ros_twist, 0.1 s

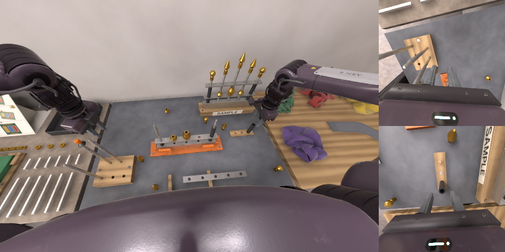R 476 -406 975, 0 0 -100, 100 -1 0, 43. L 427 323 1081, 0 0 -100, 96 -29 0, 27. Base. Camera 126 -8 1519, 55 -6 -83, -11 -99 0

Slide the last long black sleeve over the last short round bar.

right_twist: {linear: {x: 0.002, y: 0.009, z: -0.069}, angular: {x: 0.00, y: 0.00, z: 0.00}}
right_gripper: {position: 0.043}
left_twist: {linear: {x: 0.000, y: 0.000, z: 0.000}, angular: {x: 0.00, y: 0.00, z: 0.00}}
left_gripper: {position: 0.027}
cmd_vel: {linear: {x: 0.000, y: 0.000}, angular: {z: 0.00}}
